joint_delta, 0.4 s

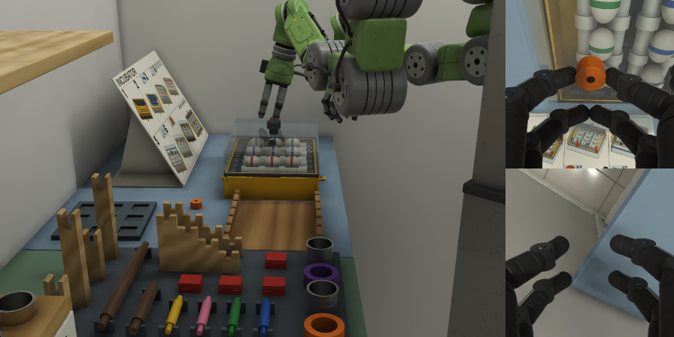R joints 13 -10 77 41 127 138 40, 512 -301 931, 0 0 -100, 28 96 0, 34, tips 18 -25 147, 18 25 147, -18 25 146, -18 -26 147. L joints -33 7 72 30 34 -132 28, 544 -29 980, 18 16 -97, -66 75 0, 21, tips 18 19 147, 18 -18 147, -18 -7 142, -18 7 142. Torso joints 735. Base. Camera -457 1001 1363, 67 -65 -34, -70 -71 -2

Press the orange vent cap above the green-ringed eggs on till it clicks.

Rt500500500i500500500m500501501r500500500 L500501494501496506497499t500501500i500500500m500501500r500500500 B500500500
